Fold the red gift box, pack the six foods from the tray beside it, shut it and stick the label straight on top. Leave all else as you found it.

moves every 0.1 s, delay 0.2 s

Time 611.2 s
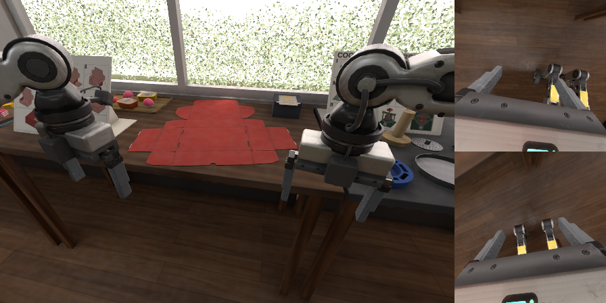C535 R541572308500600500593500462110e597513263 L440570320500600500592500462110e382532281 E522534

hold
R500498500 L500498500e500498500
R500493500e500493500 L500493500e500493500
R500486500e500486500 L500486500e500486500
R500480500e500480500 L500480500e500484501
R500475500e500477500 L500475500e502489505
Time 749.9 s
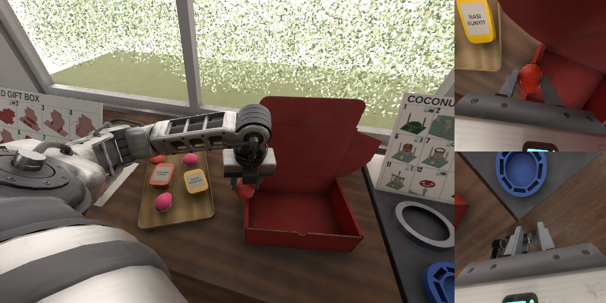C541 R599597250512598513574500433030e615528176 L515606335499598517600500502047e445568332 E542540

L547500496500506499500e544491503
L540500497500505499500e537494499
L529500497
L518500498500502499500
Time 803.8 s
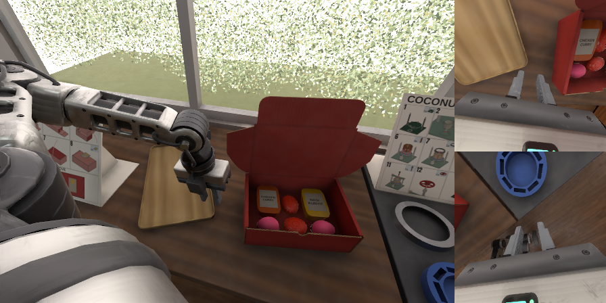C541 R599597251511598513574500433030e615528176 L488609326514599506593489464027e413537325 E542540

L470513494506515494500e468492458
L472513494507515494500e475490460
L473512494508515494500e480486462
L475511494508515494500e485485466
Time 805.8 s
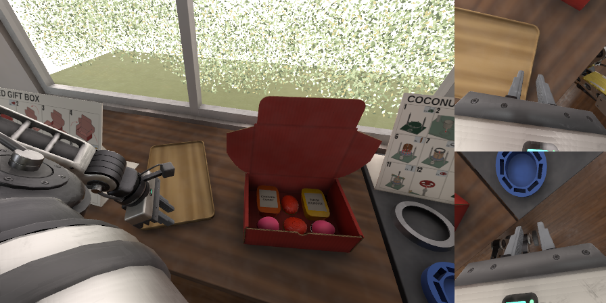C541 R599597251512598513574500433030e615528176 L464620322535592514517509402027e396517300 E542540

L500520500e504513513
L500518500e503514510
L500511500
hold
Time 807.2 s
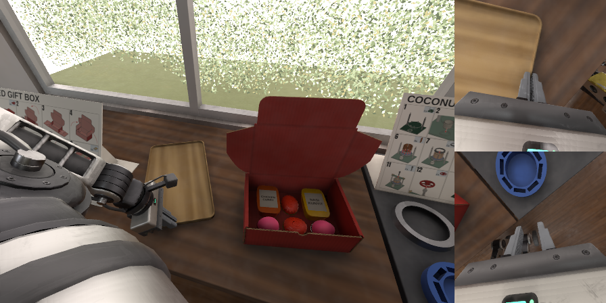C541 R599597251512598513574500433030e615528176 L464628322535592514517508402004e398523306 E542540

L506500519501496500500
L508500525501494500500
L509500530501492500500
L511500534501490500500
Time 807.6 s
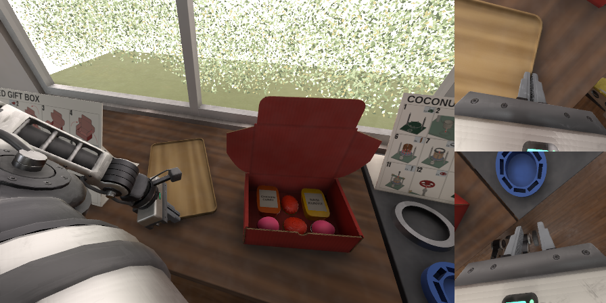C541 R599597251512598513574500433030e615528176 L466628327535593515522508403004e399524308 E542540

L512500536501489500500
L512500536501489500500
L512500536501488500500
L512500536501487500500
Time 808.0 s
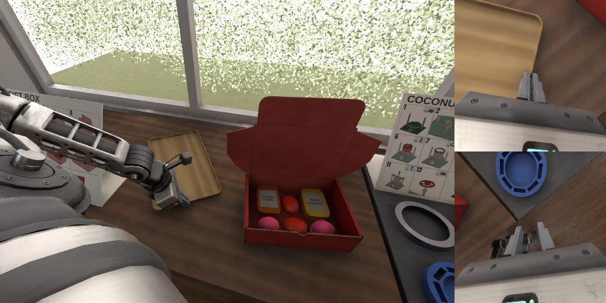C541 R599597251512598513574500433030e615528176 L471628341532593520535508407004e402530313 E542540

L512500536501487500500
L512500536501487500500
L513500536501486500500
L513500535501485499500
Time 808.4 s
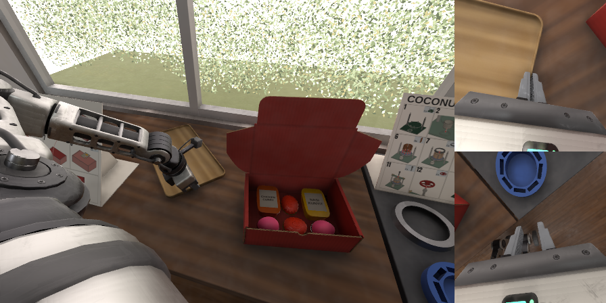C541 R599597251512598513574500433030e615528176 L476628356527593525552508415004e406536318 E542540

L513500535501485500500
L513500535501485500500
L513500534501484500500
L512500534501483500500e524511514
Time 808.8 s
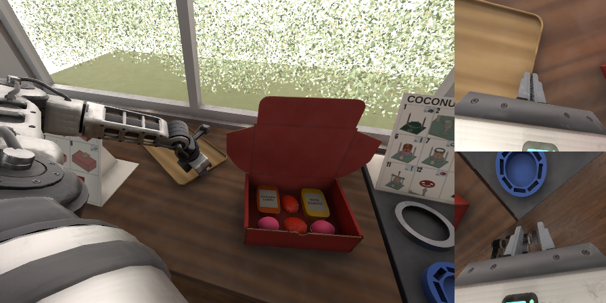C541 R599597251512598513574500433030e615528176 L482628371521593531569508428004e414544324 E542540

L512500535501484500500
L509500536501484500500
L505500535501484500500
L496500535502486502500
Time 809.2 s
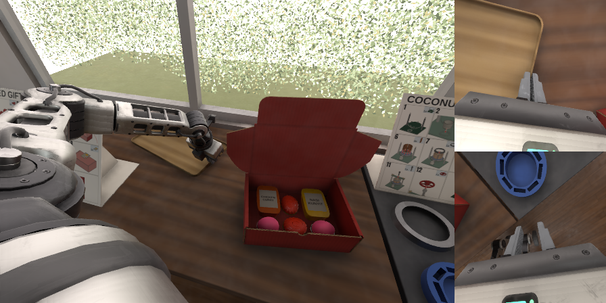C541 R599597251512598513574500433030e615528176 L487628386513593535584508447004e424549330 E542540

L487500534503488503500
L477500528503491504500
L469500522502494505500
L465500517502497505500
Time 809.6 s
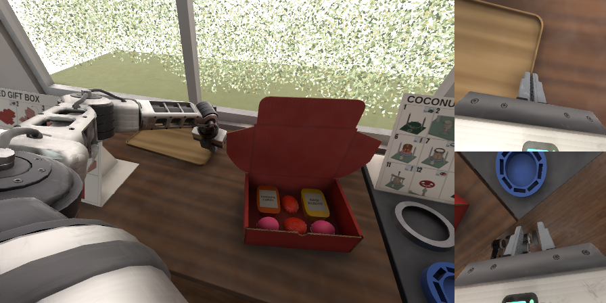C541 R599597251512598513574500433030e615528176 L486628401504592538593510466004e434553334 E542540

L464501514501499504500
L464501512501499504500
L464501511501499504500
L464501511501499504500
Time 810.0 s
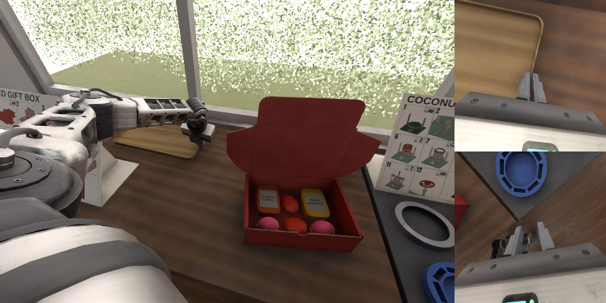C541 R599597251512598513574500433030e615528176 L473628409497592540595516471004e433553334 E542540

L463501511501499504500
L466501511501500503500
L469501510501500502500
L474501509
